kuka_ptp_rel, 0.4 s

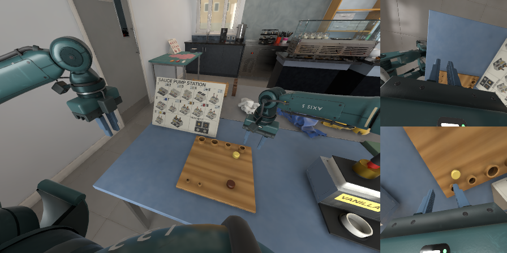R joints 100 20 -111 73 -75 77 -116, 549 -111 125, -1 0 -100, 26 97 0, 46. L joints 120 83 -98 123 106 -106 -49, 327 352 261, 0 0 -100, 100 -4 0, 17. Torso joints 359. Base. Camera 111 26 518, 74 24 -63, 30 -95 0

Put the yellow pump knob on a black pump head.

R: PTP_REL {A1 -5.47, A2 -8.14, A3 -2.01, A4 -7.85, A5 -0.61, A6 -4.13, A7 -1.42}
L: PTP_REL {A1 -0.09, A2 0.06, A3 -0.08, A4 0.10, A5 -0.12, A6 0.14, A7 0.01}
SET_torso({t1 1.1})
